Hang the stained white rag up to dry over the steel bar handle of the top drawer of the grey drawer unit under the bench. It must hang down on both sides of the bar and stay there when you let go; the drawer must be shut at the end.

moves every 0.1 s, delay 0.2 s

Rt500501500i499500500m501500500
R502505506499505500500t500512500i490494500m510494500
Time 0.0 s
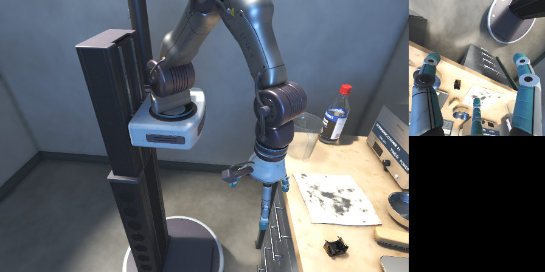C535 R532602339500600500511500599119t500431623i559534623m441534623e507504370

R504513515499513499500
R507520522498519498500t500511499i491495499m509495499
R508522524498521498500t500507499i491495499m509495499
R508522525499521497500t500506500i490494500m510494500
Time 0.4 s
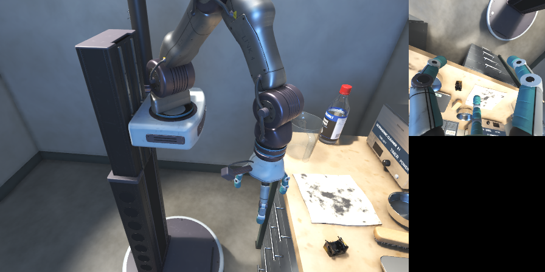C535 R533605342501600499522500598102t500442624i550529624m450529624e508504371

R507521525499521497500t500505500i489494500m511494500
R507522525499521497500t500505500i489494500m511494500
R508523526499521497500t500506500i490494500m510494500
R509523526500521496500t500508500i491495500m509495500
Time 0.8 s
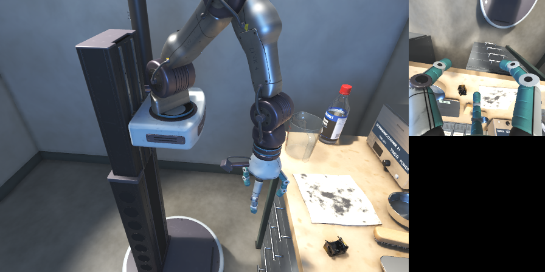C535 R536614352504600496549501587080t500450623i539523623m461523623e513506373

R509523526500521496500t500509500i496498500m504498500
R508523526500521496500t500509500i496498500m504498500
R508524527501521495500t500507500i499500500m501500500
R509525527501521495500t500507499i489493497m511493497
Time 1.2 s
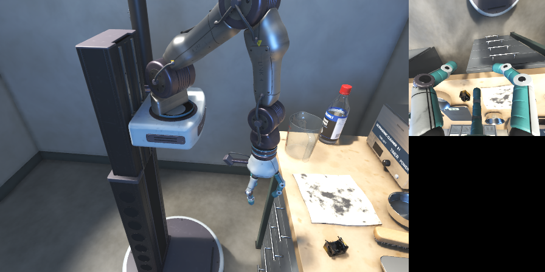C535 R539623362507600494572499569061t500459623i530518623m470518623e521510374

R510526527501520494500t500505500i499499500m501499500
R510528527501520493500t500508498i490494497m510494497
R510531527502519492500t500501500i504502501m496502501
R510534527502519490500t500499501
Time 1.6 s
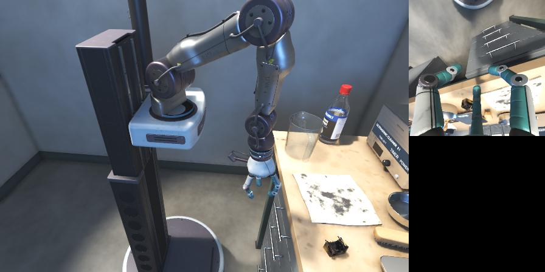C535 R543634373513599493588492546047t500467623i525514622m475514622e531518378

R511537526502518488500
R512541524503517487500
R513544522503515485500
R513546520503513483500
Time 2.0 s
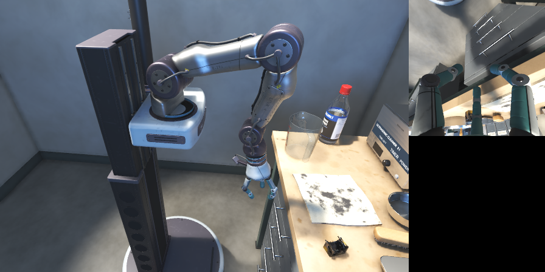C535 R547648383524597491595478522051t500467623i527516623m473516623e542534383

R512547518503511482500
R512548517504510481500
R513548516505510481500
R509536512505507486500
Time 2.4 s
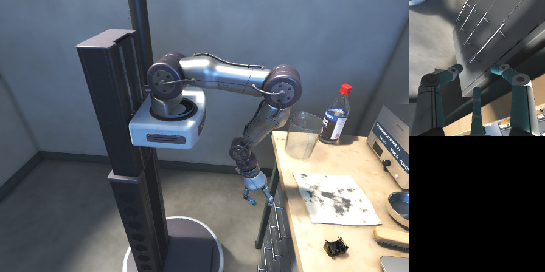C535 R553666390543589489590457504052t500467623i528516623m472516623e549559389

R504518506503503493500
hold
R500500500500500499500
hold
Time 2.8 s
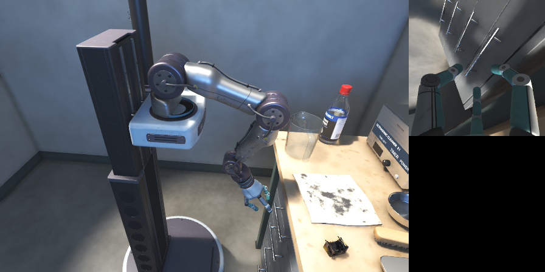C535 R556678394556582489582443494052t500467623i528516623m472516623e548579395

hold
R514512496
R528525494
R536533493
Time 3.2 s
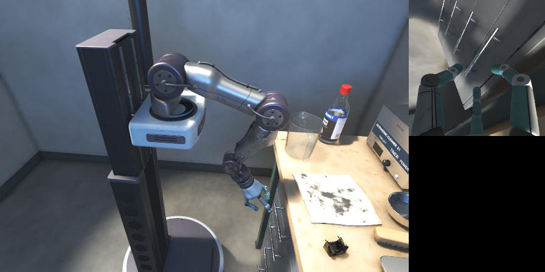C535 R556678394556582489582443494052t500467623i528516623m472516623e548579395

R533533494
R526534495
R518534496
R510530498
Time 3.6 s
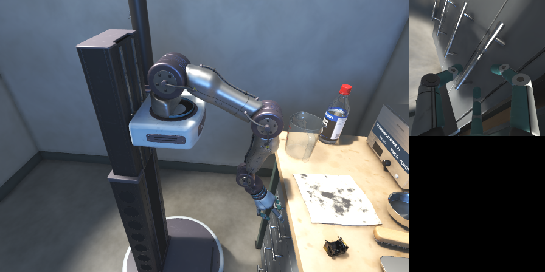C535 R570692392556582489582443494052t500467623i528516623m472516623e545586396

R504524499
R493515500
R482507502500500501500
R472501503501500504500
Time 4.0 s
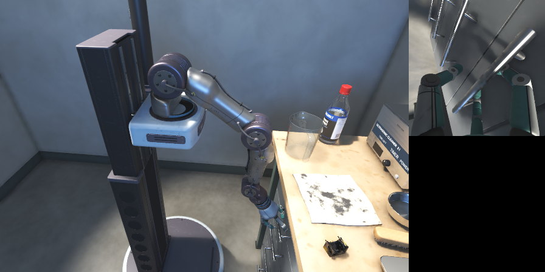C535 R573703391556582489582443494052t500467623i528516623m472516623e540598397

R464500504501500506500
R455501506501500508500
R451500507501500507500i495497500
R458500506501500506500i495497500
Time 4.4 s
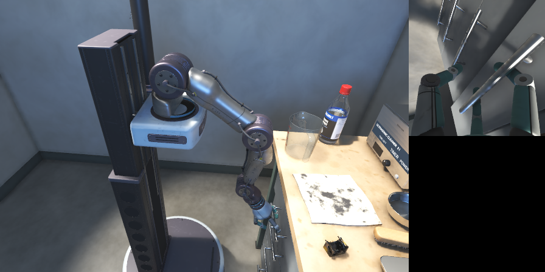C535 R564704392552585489585447493056t500467623i532519623m471517623e540598396

R464500504501500506500i495497500m502499500
R470500503501500506500
R477500502501500505500
R486500501i496498499
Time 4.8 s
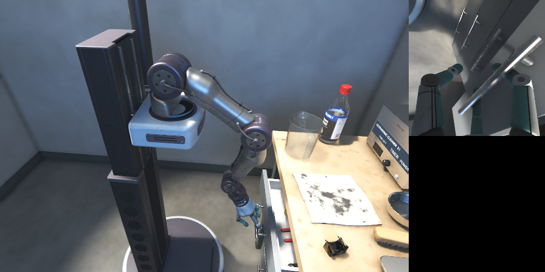C535 R548704394544589490589455492054t500467623i529517623m471517623e539598395

Rm502499500
hold
hold
R499487499500499502500
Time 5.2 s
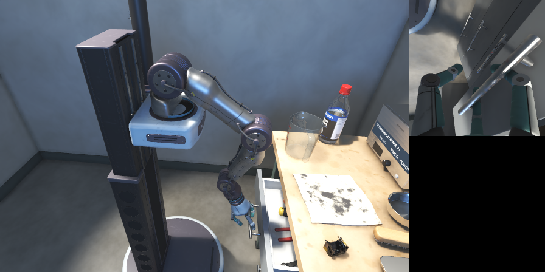C535 R544704395541591491590458491052t500467623i528516623m472516623e539598395

R500472499501499505500
R499457500502499508500
R498450500502499510500i501501501m499500500
R499445499502499511500i502501501
R501444499502499511500i502501501
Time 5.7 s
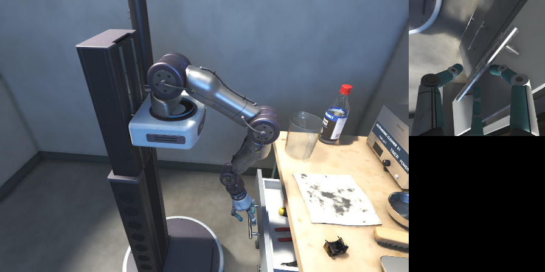C535 R544694395536593492593464492049t500467623i526515623m473516623e544588394

R502443499502499510500i502501500
R503443499502499509500
R504443498502499509500
R505444498502498509500
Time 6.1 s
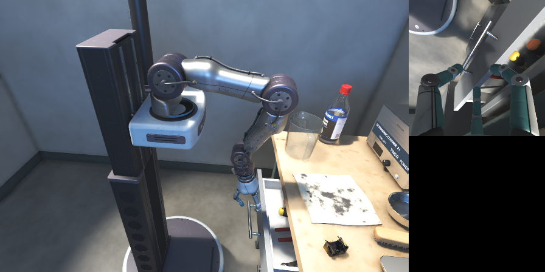C535 R544672395522597495597478493051t500467623i527516623m472516623e550563393

R506444498502498509500
R509445498502498509500
R518450497502498508500
R529457495502497507500
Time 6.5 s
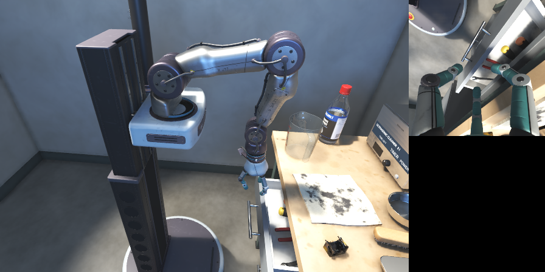C535 R546648394509600498599491494052t500467623i529516623m472516623e544530394

R542472494501497505500
R550487493501497503500
R553501492500497501500
R551510492
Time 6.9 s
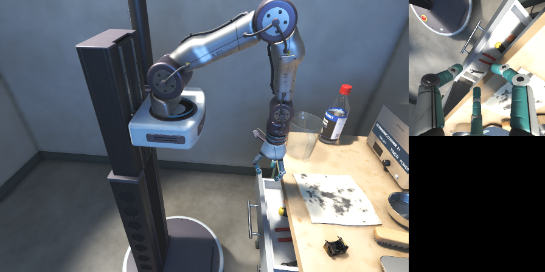C535 R556634393501600500600499498052t500467623i529516623m472516623e540521396

R538519494500498499500
R524523496
R510517498
hold
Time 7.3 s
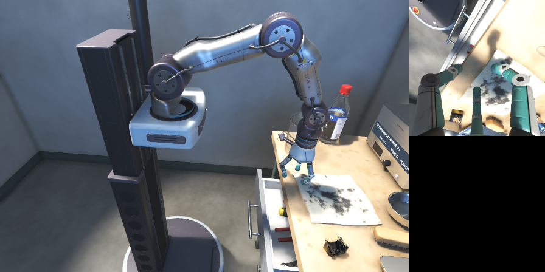C535 R576637391499600500600501501052t500467623i529516623m472516623e545531396

R499501499
hold
R499500499
hold
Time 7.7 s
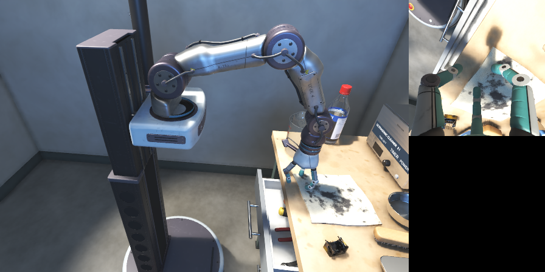C535 R579641390500600500600500501052t500467623i529516623m472516623e547536396

hold
R498499499
hold
R498499499
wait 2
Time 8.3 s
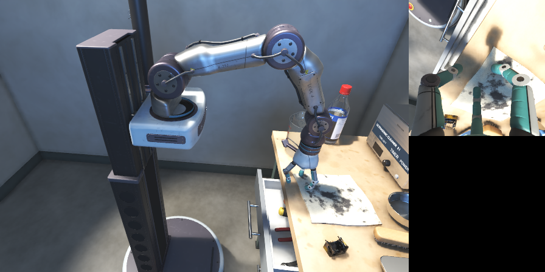C535 R579641390500600500600500501052t500467623i529516623m472516623e547536395

hold
R500501499500501500500
R500503498
R500505498500502500500
R500505498
R500505499
